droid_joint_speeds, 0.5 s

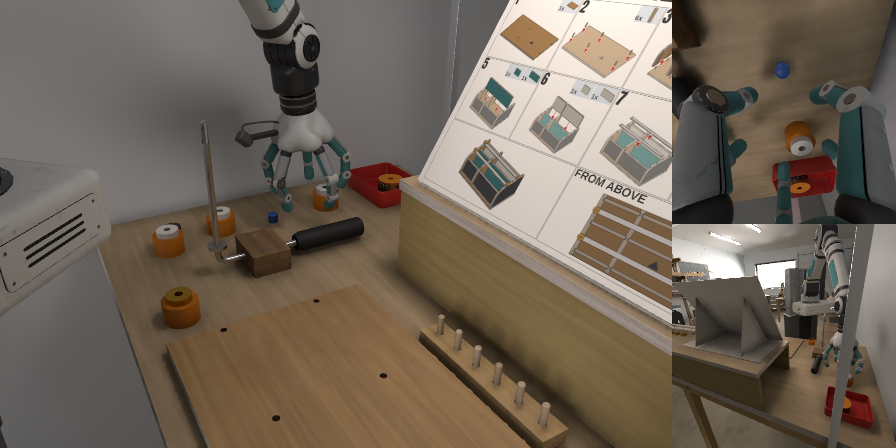R joints 17 40 102 0 30 1, 603 -163 54, 12 -4 -99, 95 -30 12, 104, tips 0 -60 147, 57 -19 146, 35 48 147, -35 49 147, -56 -18 146. Torso joints 671. Base. Camera -266 -483 455, 85 26 -45, 29 -96 0

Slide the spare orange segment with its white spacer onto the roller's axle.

[0.00, 0.06, -0.01, 0.00, -0.05, 0.00, 0.34, 0.000, 0.000, 0.000, 0.000, 0.000, 0.000, 0.000, 0.000, 0.000, 0.000, 0.000, 0.000, 0.000, 0.000, 0.000, 0.000, 0.000, 0.000, 0.000]
